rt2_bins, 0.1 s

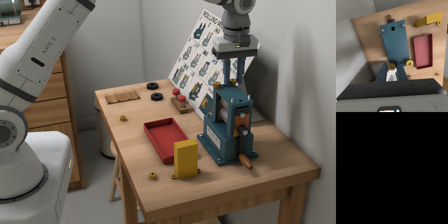R 625 244 1054, 0 0 -100, -99 -14 0, 25. Base. Camera 396 -794 1551, 4 87 -49, 100 -6 -3

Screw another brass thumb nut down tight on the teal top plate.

0 128 128 128 128 128 129 189 128 128 128
